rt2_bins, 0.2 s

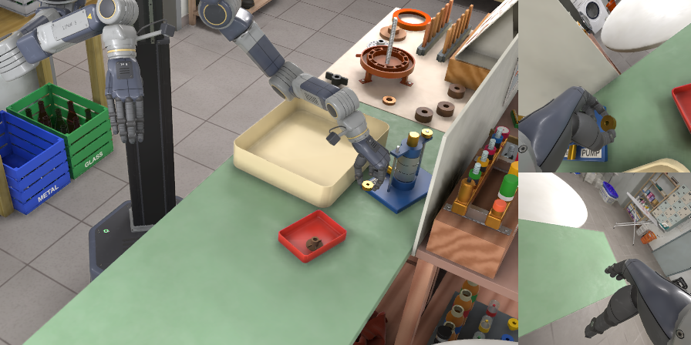R 573 -55 395, 0 0 -100, 100 0 0, 96, tips 15 -12 123, 21 106 124, 4 106 125, -13 107 122, -28 104 102. L 518 546 87, 0 0 -100, -68 -73 0, 14, tips 15 -25 124, 15 -64 126, 7 -44 67, -10 -40 60, -21 -39 54. Base. Camera 1816 -83 1268, -75 19 -64, 21 98 5

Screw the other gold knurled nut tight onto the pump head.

0 128 128 128 128 128 128 0 128 128 128 128 128 128 128 128 128 128 128 128 128 128 128 118 125 167 128 128 156 254 128 128 128 128 128 128 128 128 127 128 127 127 128 127 127 128 128 128
